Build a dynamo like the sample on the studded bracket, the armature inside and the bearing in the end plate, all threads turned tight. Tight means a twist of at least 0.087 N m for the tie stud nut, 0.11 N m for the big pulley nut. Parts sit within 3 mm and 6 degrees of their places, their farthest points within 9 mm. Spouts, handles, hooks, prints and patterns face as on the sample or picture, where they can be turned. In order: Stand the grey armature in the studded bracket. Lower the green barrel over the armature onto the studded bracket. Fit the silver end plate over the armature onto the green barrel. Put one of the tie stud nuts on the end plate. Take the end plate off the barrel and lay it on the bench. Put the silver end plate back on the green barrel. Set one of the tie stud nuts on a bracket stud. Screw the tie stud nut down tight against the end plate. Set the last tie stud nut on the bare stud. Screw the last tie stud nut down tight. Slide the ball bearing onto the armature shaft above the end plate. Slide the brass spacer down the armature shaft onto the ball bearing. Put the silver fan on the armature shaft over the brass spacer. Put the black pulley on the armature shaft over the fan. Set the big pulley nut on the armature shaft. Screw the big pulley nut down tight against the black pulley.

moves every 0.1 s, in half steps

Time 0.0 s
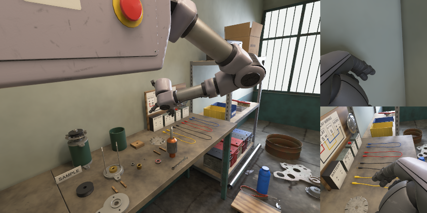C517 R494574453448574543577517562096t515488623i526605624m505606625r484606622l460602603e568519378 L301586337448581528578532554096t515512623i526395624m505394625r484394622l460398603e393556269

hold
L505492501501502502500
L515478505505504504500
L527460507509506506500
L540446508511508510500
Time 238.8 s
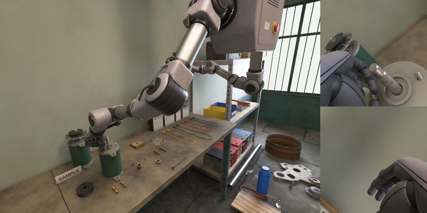C517 R544539564433565535442424530036t515522624i523573626m505573625r489540566l473538559e638552481 L420607412500600500568500427003t515467608i522440609m505456573r489460565l473462559e501531354

L501502497500442500500r500500501
L503502498500422500500t500499500i500500501
L502500499501430502500t501495500i500504501
L500498500499450503500
L499500498498474501500t500496500i499505500
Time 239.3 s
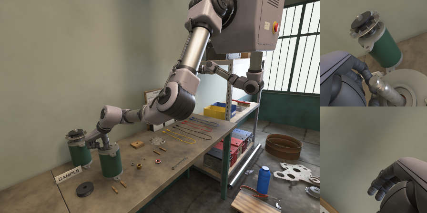C517 R544539564433565535442424530036t515522624i523573626m505573625r489540566l473538559e638552481 L420607412500600500596500471000t515464609i522443610m505456574r489460566l473462559e508538359

L498502501500496500500t500502500i500506500
L498502501500520500500t500500499i500502499
L500504500500540500500t501495497i500503497m500500499r500500499l500500499
L501504502500560500500m500500497r500500497l500500498
L499502503499576498500t501494498i500504498
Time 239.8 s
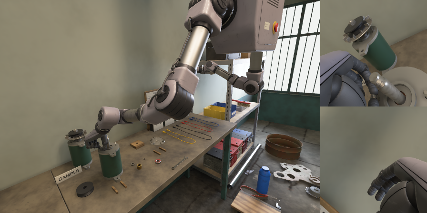C517 R544539564433565535442424530036t515522624i523573626m505573625r489540566l473538559e638552481 L420608412500600500587500451000t515465608i522445609m505456573r489460565l473462558e506535356

L498502501499584498500m500500497l500499498
L498502501500584500500t502494498i500505498m500500498r500499498l500499498
L501502502500584500500t502493498i500506498m500500498r500499498
L501502502499582498500t501494498i500505498m500500498l500500499
L501500502502550499500t500497499i500502499m500500499r500501500
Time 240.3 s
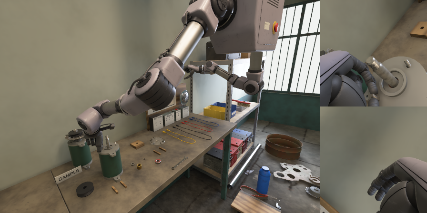C517 R543539564433565535443424530036t515522624i523573626m505573625r489540566l473538559e638552481 L420607413499600499532499405000t515464608i522445609m505456569r489459561l473461556e492527357

L501502502502504499500t500501500i500500499m500500501r500501501l500500501
L501502497499460498500i500499500
L502502496499432498500t500502500i500499500r500500501
L502502496500418500500t500502500i500498500
L503502498501414502500t500502500i500498500
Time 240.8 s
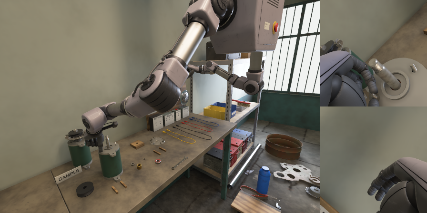C517 R544539564433565535442424530036t515522624i523573626m505573625r489540566l473538559e638552481 L420608412501600499560499420001t515466608i522443609m505456570r489460563l473461556e498529354

L502500499502412503500i500498500
L502500499501416502500t500498500i500501500m500500505r500500503l500501503
L500500500499432503500t500494500i499504500
L498498501499454503500r500500503
L499500498499478503500t500499500i500500501
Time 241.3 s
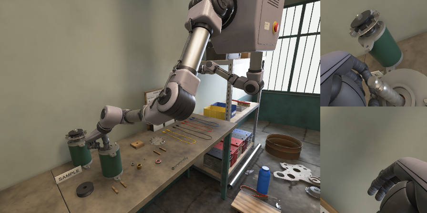C517 R544539564433565535442424530036t515522624i523573626m505573625r489540566l473538559e638552481 L420608412500600500596500471000t515464609i522444610m505456574r489460566l473462559e508538359

L499500498500498500500t501497498i500503498m500500499r500500499
L500502500500522500500m500500497r500500498l500500498
L498502501500544500500t501496498i500504498r500500497
L499502503500564500500m500500497l500500498
L499502503499576498500t501495498r500499498l500499498
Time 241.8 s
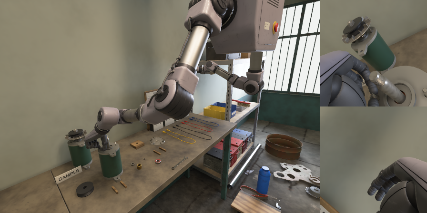C517 R544539564433565535442424530036t515522624i523573626m505573625r489540566l473538559e638552481 L420608412500600500586500449000t515464608i522445609m505456571r489460563l473462557e505535356

L499502503499582498500m500500498r500499498
L499502503500582500500t502494498i500505498m500500498l500499498
L501502502500584500500
L501502502500578500500t501495498i500504498m500500498r500500499
L501500502502546499500t500498499i500502499m500500501
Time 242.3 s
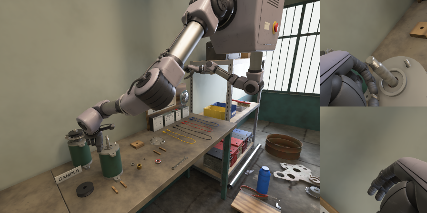C517 R543539564433565535443424530036t515522624i523573626m505573625r489540566l473538559e638552481 L420608413499600499532500405000t515464608i522445609m505456569r489459561l473461555e492527357

L501500502502502499500t500501500i500499500r500500501l500500501
L502502499499458498500r500500501
L502502496499432498500t500502500
L502502496500420500500t500502500i500497500
L501500497501414502500t500502500i500497500
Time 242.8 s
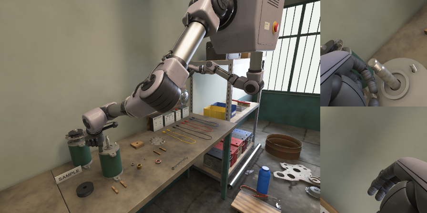C517 R544539564433565535442424530036t515522624i523573626m505573625r489540566l473538559e638552481 L420608412501600499561499421001t515466608i522443609m505456570r489459562l473461556e498529354

L502500499501412502500t500501500i500497500
L502500499501414502500t500497500i500501500m500500504r500501504l500501504
L500500500499432503500t500494500i499504500
L500500500499456503500
Lt500501500i499505500
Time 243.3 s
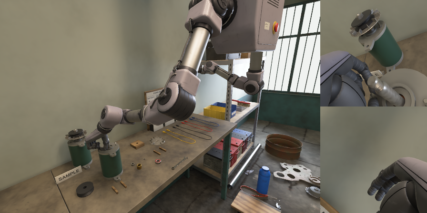C517 R544539564433565535442424530036t515522624i523573626m505573625r489540566l473538559e638552481 L420608412500600500596500472000t515464608i522444609m505456574r489460565l473462560e509538359

L498500501500500500500t501499499i500502499
L498502501500524500500t502496498i500503498m500500499r500500499l500500498
L500502500498544501500t502494498i500503498m500500497r500500497
L498502501500564500500l500500497
L498502501499578498500t501495498m500500497
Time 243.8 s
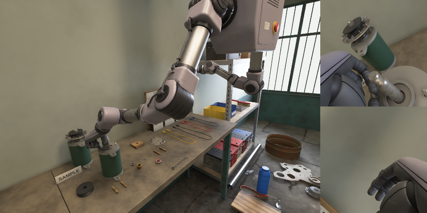C517 R544539564433565535442424530036t515522624i523573626m505573625r489540566l473538559e638552481 L420608412500600500586500448000t515464608i522445609m505456571r489460563l473462558e505535356

L498502501499584498500r500499499
L499502503500584500500
L501502502500584500500
L501502502502578499500t501496499i500502499
L502500503502542499500t500499500i500501500
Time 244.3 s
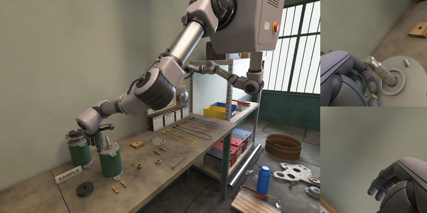C517 R543539564433565535442424530036t515522624i523573626m505573625r489540566l473538559e638552481 L420608413499600499530500405000t515464608i522445609m505456570r489459562l473462556e492527357

L501500502502496499500t500501500i500499500
L502504499499454498500
L501504497499430498500t500502500i500498500
L501500497500424500500t500502500
L500498500501448502500t500502500i500498500
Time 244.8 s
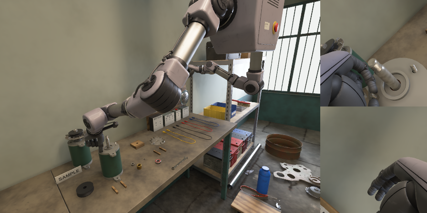C517 R544539564433565535442424530036t515522624i523573626m505573625r489540566l473538559e638552481 L420608412501600499562499421001t515466608i522443609m505456570r489459562l473462556e499530354

L500498500502478503500t500501500i500498500
Li500498500m500500502r500501502l500500501
Lm500500503r500501503l500500502
L500500500500494500500m500500504l500500502
L500500500500466500500r500500502l500500502
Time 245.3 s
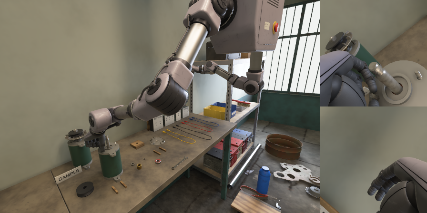C517 R544539564433565535442424530036t515522624i523573626m505573625r489540566l473538559e638552481 L420608412500600500570500428003t515467608i522441609m505456573r489460565l473462558e501531354

L502502499499434498500
L502502499500422500500t501498500i500501500
L500500500499436503500t501495500i500504500
L500498500499460503500
L500500500t500501500i500504500
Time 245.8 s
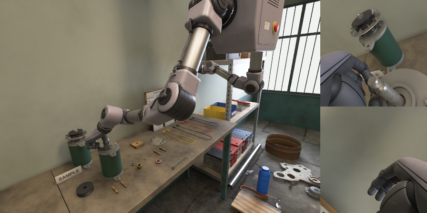C517 R544539564433565535442424530036t515522624i523573626m505573625r489540566l473538559e638552481 L420608412500600500596500472000t516464608i522444609m505456574r489460566l473462559e509538359

L498500501500502500500i500504500
L498500501499526498500t501498499i500502499
L498502501499548498500t501495498m500500498r500500498l500500498
L498502501500566500500t501494498i500503498m500500497r500500497
L498502501500578500500m500500497l500500498
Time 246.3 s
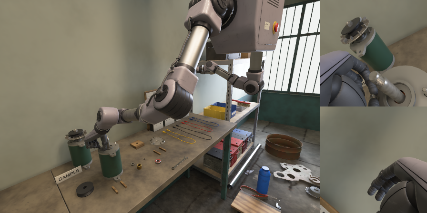C517 R544539564433565535442424530036t515522624i523573626m505573625r489540566l473538559e638552481 L420608412500600499585500447000t516465608i522445609m505456572r489460564l473462558e505534356

L498502501500584500500m500500498r500500498l500500498
L499502503499584498500m500500498
L499502503499584498500
L499500503502576499500t500497499i500502499
L501500502503536498500t500499500i500501500m500500501
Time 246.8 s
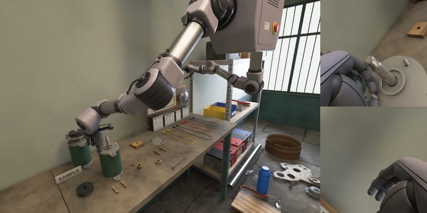C517 R544539564433565535442424530036t515522624i523573626m505573625r489540566l473538559e638552481 L420608413499600499529499404000t516465608i522445609m505456569r489460562l473462556e492527358

L500500500502492499500t500501500i500499500
L502502499499450498500
L502502496500428500500t500502500i500498500
L502502496500416500500t500502500i500498500
L502500499501414502500i500497500r500500501l500500501
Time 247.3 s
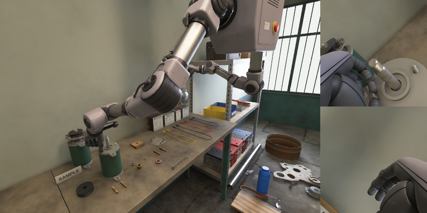C517 R544539564433565535442424530036t515522624i523573626m505573625r489540566l473538559e638552481 L420608412501600499564499423002t516467608i522443609m505456570r489460562l473462556e499530354

L500500500499412503500m500500501
L502500499499418503500t500497501i500502501m500501504r500500504l500500504
L500498500499438503500t500494501i500504501l500500503
L499498498499462503500i500504500
Lt500500499i500505500
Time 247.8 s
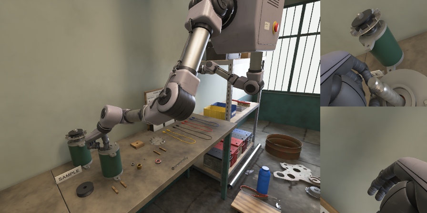C517 R544539564433565535442424530036t515522624i523573626m505573625r489540566l473538559e638552481 L420608412500600500596500472000t515464610i522444610m505457574r489460566l473462559e508538359

L498502501500506500500t501497497i500503498
L498502501500528500500t501495497i500504497m500500498r500500498l500500498
L500502500500550500500t501494498m500500497r500500497
L499502503500568500500r500500497l500500497
L499502503500578500500t501494498i500504498m500500497r500500497
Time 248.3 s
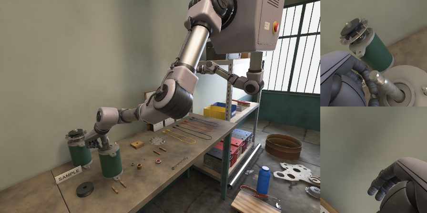C517 R544539564433565535442424530036t515522624i523573626m505573625r489540566l473538559e638552481 L420608412500600499584500445000t515464608i522445609m505457572r489460564l473462557e505534356

L499502503499582498500
L499502503499586498500i500505498m500499498r500499498l500499499
L499502503501584497500
L499502503502570499500t501496499i500504499m500500499l500500499
L501500502503530501500t500499500i500501500m500501500r500501501l500501500
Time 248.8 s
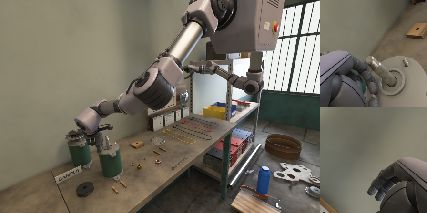C517 R544539564433565535442424530036t515522624i523573626m505573625r489540566l473538559e638552481 L420608413500600499529499404000t516465608i522445609m505456569r488459561l473461555e492527358

L500502500500488500500t500501500i500499500m500501501l500501501
L501504497499448498500
L501502497499426498500t500502500i500498500
L502500496501416502500i500498500
L502500499501414502500t500502500i500497500
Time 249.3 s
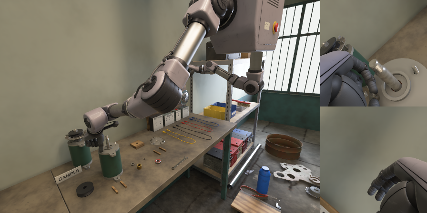C517 R544539564433565535442424530036t515522624i523573626m505573625r489540566l473538559e638552481 L420608412501600499565498424001t515466608i522443609m505457570r489460562l473462556e499530354

L502500499501412502500t500501500i500498500
L502500499499420503500t500496500i500503500m500499504r500500504l500500503
L500500500499440503500t500494500i500505500
L500500500499462503500
L500500500499486503500t501499499i500501499
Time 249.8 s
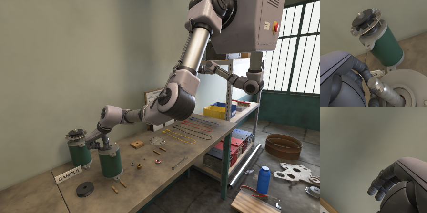C517 R544539564433565535442424530036t515522624i523573626m505573625r489540566l473538559e638552481 L420608412500600500596500473000t515464609i522445610m505456574r489460566l473462559e508538360

L500502500500508500500t501496497i500503497m500500499r500500499l500500499
L498502501500532500500i500503498m500500498r500500498l500500498
L498500501500552500500t501495498m500500497r500500497
L498500501500570500500m500500497l500500498
L499502503499578498500i500504499r500499498
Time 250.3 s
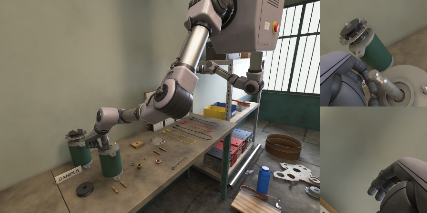C517 R544539564433565535442424530036t515522624i523573626m505573625r489540566l473538559e638552481 L420608412500600500583500445000t515464608i522445609m505456571r489460563l473462557e505534356

L499502503499584498500t501494498i499505498m500500498r500499498l500499498
L499502503499586498500
L499502503500584500500
L499500503502570499500t501496499i500503499
L501500502502528499500t500499500i500501500
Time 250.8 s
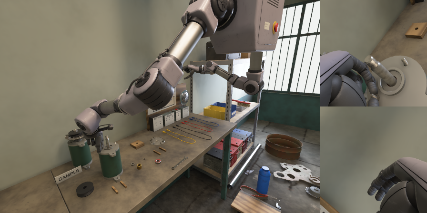C517 R544539564433565535442424530036t515522624i523573626m505573625r489540566l473538559e638552481 L420608413499600499528499404000t515464608i522445609m505456569r488459561l473461555e492527358

L500502500501482497500t500501500i500499500m500500501l500500501
L501504497499444498500
L502502496500426500500t500502500i500498500r500500501
L503500498501430502500t500502500i500498500
L501500502501458502500t500502500i500498500
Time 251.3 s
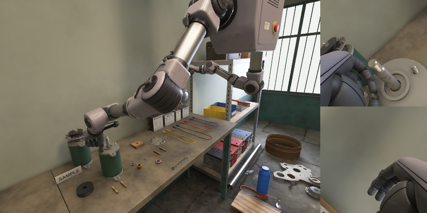C517 R544539564433565535442424530036t515522624i523573626m505573625r489540566l473538559e638552481 L420608412501600499564499423001t515466608i522443609m505456570r489459562l473461556e499530354

L498500501501484502500t500501500i500498500
Li500498500m500500502r500501502l500501501
Lm500500503r500501503l500501502
L500500500500488500500m500500503l500501503
L500500500500456500500m500500502r500500502
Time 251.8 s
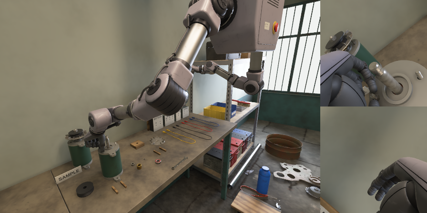C517 R544539564433565535442424530036t515522624i523573626m505573625r489540566l473538559e638552481 L420608412500600500571500429004t515467608i522440609m505456572r489460565l473462558e501531354

L503500498500428500500m500500502
L503502498498426501500t501496500i500503500r500500501
L500500500499442503500t501495500i500505500
L498498501499466503500
Lt500501500i499505500
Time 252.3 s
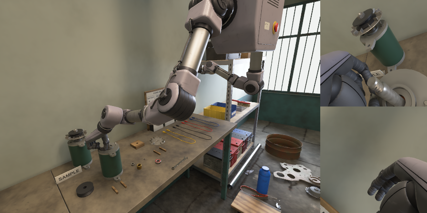C517 R544539564433565535442424530036t515522624i523573626m505573625r489540566l473538559e638552481 L420608412500600500596500473000t515464609i522444609m505456574r489460566l473463559e509538360

L500500500500510500500t500500499i500501499
L500502500500532500500t501496498i500503498m500500498r500500499l500500499
L500502500499554498500m500500497r500500497l500500498
L498502501499572498500t501495498i500505498m500500497
L498502501500582500500t501495498m500500497r500500497l500500498
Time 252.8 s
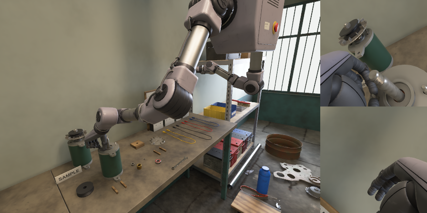C517 R544539564433565535442424530036t515522624i523573626m505573625r489540566l473538559e638552481 L420608412500600499582499443000t515465608i522445609m505456572r489460563l473463558e504534356

L498502501500584500500t501494497i500506497m500500497r500499497l500500498
L500502500499584498500t501493497m500500497
L500502500499584498500t501492497i499507496m500500497r500499498l500499498
L501500502502566499500t501496498i500504498m500500499l500500499
L501500502502524499500t500499500i500501500m500500502r500501501l500500501
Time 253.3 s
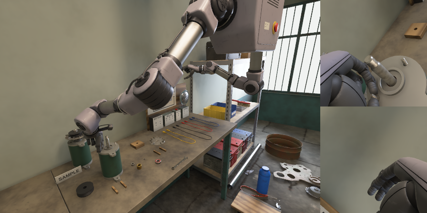C517 R544539564433565535442424530036t515522624i523573626m505573625r489540566l473538559e638552481 L420608413499600499527499404000t515465608i522445609m505456567r488459560l473462555e492527358

L499502498502478499500t500501500i500499500m500500502
L500502496500442500500
L501502495500424500500t500502500i500498500
L503500498500418500500t500502500
L502500499501412502500i500498500
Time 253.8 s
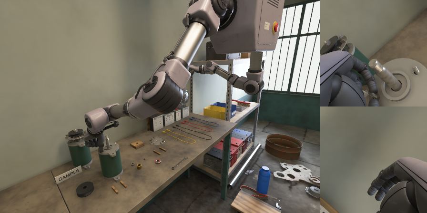C517 R544539564433565535442424530036t515522624i523573626m505573625r489540566l473538559e638552481 L420608412501600499567499426002t515466608i522443609m505456569r489460561l473462556e500530354

L502500499501412502500
L502500499501422502500t500495500i500503500m500500505r500500505l500500503
L500500500499446503500
L498500501499470503500t500495500i499505500m500500504
L500500500498490501500t501500500i500501500
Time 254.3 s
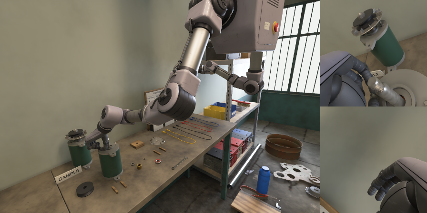C517 R544539564433565535442424530036t515522624i523573626m505573625r489540566l473538559e638552481 L420608412500600500596500473000t515464609i522445610m505456574r489460566l473462559e509538359

L500502500498512501500t501496498i500503498m500500499r500500499l500500499
L500502500500536500500m500500497r500500497l500500498
L498502501499556498500t501495498i500504498
L498502501499572498500t501494498m500500497r500500497l500500498
L498502501500580500500i499505498m500500497l500499498
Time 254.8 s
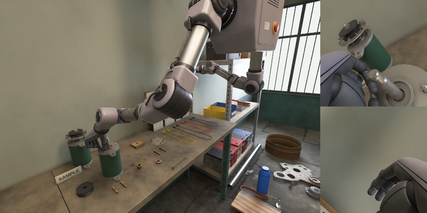C517 R544539564433565535442424530036t515522624i523573626m505573625r489540566l473538559e638552481 L420608412500600499582499442000t515464608i522445609m505456571r489460563l473462557e504534356

L498502501500584500500t502493497i500506497m500500497r500499498
L500502500499586498500
L501502502499584498500t501491496i499507496m500500498r500499498l500500498
L502502503502562499500t501496498i500504498m500500499r500500499l500500499
L501500502503518501500t500501500i500501500m500500501r500501501l500500501
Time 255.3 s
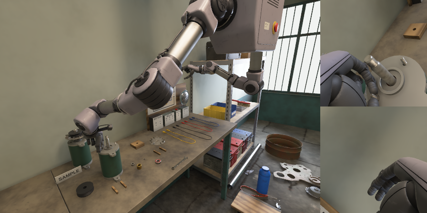C517 R543539564433565535443424530036t515522624i523573626m505573625r489540566l473538559e638552481 L420608413500600499527499404000t515464608i522445609m505456567r488459560l473461554e491527358

L499502498502474499500i500499500l500500501
L501502497499440498500t500501500
L502502496500422500500t500502500i500498500
L503500498501416502500i500498500
L502500499501414502500i500498500
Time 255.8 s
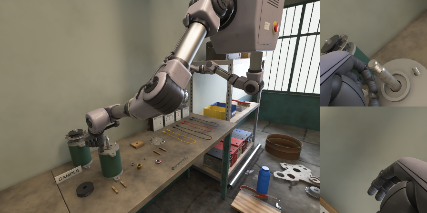C517 R544539564433565535442424530036t515522624i523573626m505573625r489540566l473538559e638552481 L420608412501600499569499427002t515466608i522443609m505456569r489460562l473461555e500531354

L500500500501414502500t500499500m500500503r500500503l500501503
L500500500499426503500t500495500m500500505r500500504l500501504
L500500500499446503500m500500505
L499500498498472501500t500496500r500500502
L499500498498492501500t501499499i500502499
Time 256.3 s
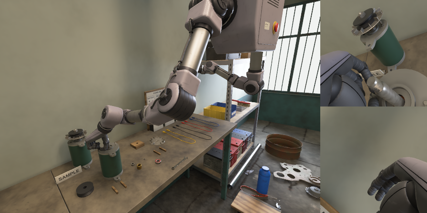C517 R544539564433565535442424530036t515522624i523573626m505573625r489540566l473538559e638552481 L420608412500600500596500474000t515463608i522441609m505456574r489460566l473462559e509538360

L498500501498516501500t501497498i500504498m500500498r500500499l500500499
L498500501500538500500m500500497r500500497l500500498
L497500502500558500500m500500497l500500497
L497500502500572500500t501496499i500503499m500500497r500500497
L497500502499580498500t501495498m500500497l500499498
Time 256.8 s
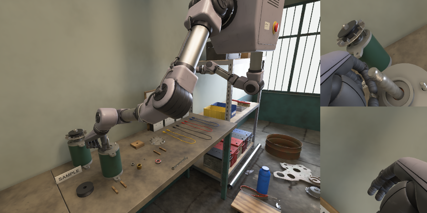C517 R544539564433565535442424530036t515522624i523573626m505573625r489540566l473538559e638552481 L420608412500600499581500441000t515463608i522444608m505456571r489460563l473462557e504534355

L499502503499584498500i500504498m500500497r500499498l500499498
L499502503501586497500t501494498i500505498r500499498
L500500504502584499500m500500498
L500500504502556499500t501497499i500503499m500500499
L502500503502514499500t500500499i500500499m500500501r500501501l500500501
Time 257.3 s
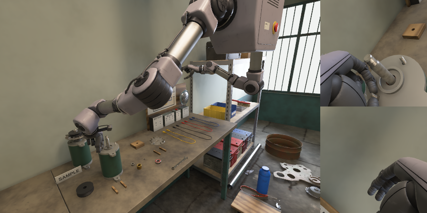C517 R543539564433565535442424530036t515522624i523573626m505573625r489540566l473538559e638552481 L420608413499600499526499403000t515464608i522444609m505456567r488459560l473461555e491527358

L502502499500468500500t500501500i500499500
L501502497500438500500i500498500
L501502497500422500500t500502500i500498500
L500498500503436501500
L501498502501468502500t500502500i500499500m500500502r500500502l500501502
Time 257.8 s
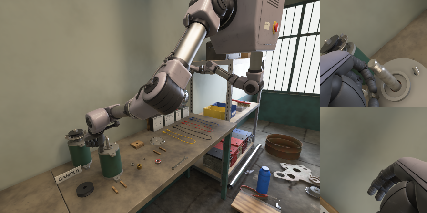C517 R544539564433565535442424530036t515522624i523573626m505573625r489540566l473538559e638552481 L420608412500600500566500425001t515465608i522442608m505456569r489460561l473461556e500530354

Li500499501m500500504r500500503l500501503
Li500499501m500500504r500500504
L500502500500500500500t500501501i500499501m500500503l500500502
L500500500500492500500m500500502
L500498500500478500500
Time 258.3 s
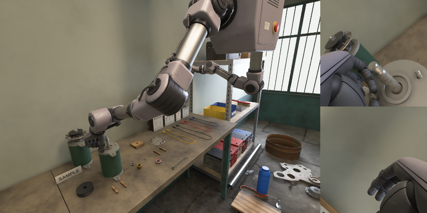C517 R544539564433565535442424530036t515522624i523573626m505573625r489540566l473538559e638552481 L420608412500600499570500429003t515467608i522441609m505456574r489460566l473462559e501531354

L502500499500456500500
L503502498500436500500
L502500499501436502500
L500498500501450502500t500499500
L499498498501468502500t501496500i500504500
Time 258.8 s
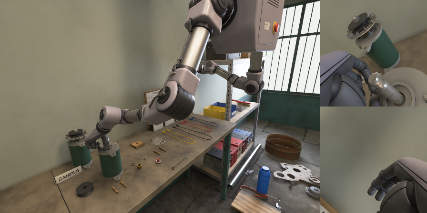C517 R544539564433565535442424530036t515522624i523573626m505573625r489540566l473538559e638552481 L420608412500600500594500467003t515467609i522441609m505456574r489460566l473462559e508537358

Lt500495500i499505500
Lt500495500
L500500500t500501500i500505500
Lt501497498i500504498
Lt502488493i499511492m500500497r500500498l500500498
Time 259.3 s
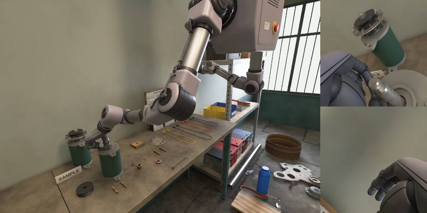C517 R544539564433565535442424530036t515522624i523573626m505573625r489540566l473538559e638552481 L420607412499600500596501473000t515465609i521446610m505456574r489460566l473462559e509538359

Lt503480488i499516487r500500497
Lt504479487i499518485m500500497l500500497
Lt504478487i498520485m500500497r500500497
Lm500500497r500500497l500500498
Lm500500497l500500498
